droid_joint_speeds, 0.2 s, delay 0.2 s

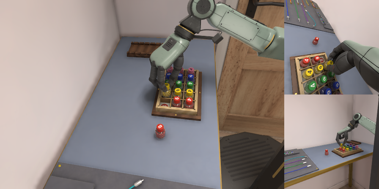R joints -64 -2 118 27 -86 -38, 168 433 75, -3 5 -100, -31 95 6, 13, tips 19 40 149, 31 72 150, 8 72 150, -13 52 68. Torso joints 634. Base. Camera -350 592 574, 70 -9 -71, -21 -97 -8

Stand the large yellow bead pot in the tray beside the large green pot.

[0.00, -0.02, -0.07, 0.00, 0.08, -0.04, 1.00, 0.000, 0.000, 0.000, 0.000, 0.000, 0.000, 0.000, 0.000, 0.000, 0.000, 0.000, 0.000, 0.000, 0.000, 0.000, 0.00]
